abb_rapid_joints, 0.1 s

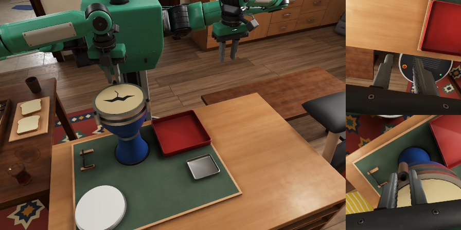R joints 110 31 -83 124 -66 94 -72, 392 -52 297, -1 0 -100, 22 97 0, 18. L joints 130 68 -101 122 -64 105 -121, 422 350 334, 0 1 -100, 7 -100 -1, 32. Torso joints 563. Base. Camera 1113 7 753, -72 14 -68, 23 97 -4
T_ROB_R: MoveAbsJ [109.5,30.9,-82.5,123.7,-66.2,93.9,-72.1], vmax, fine, tool0;
T_ROB_R: g_MoveTo 17.7;
T_ROB_L: MoveAbsJ [129.8,68.0,-101.3,121.6,-64.3,105.0,-120.7], vmax, fine, tool0;
T_ROB_L: g_MoveTo 31.9;
Set_torso [563.5];
Set_base [0.0,0.0,0.0];

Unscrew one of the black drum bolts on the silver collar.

T_ROB_R: MoveAbsJ [112.9,31.3,-86.0,123.7,-64.9,91.1,-45.0], vmax, fine, tool0;
Set_base [0.1,-0.1,0.0];
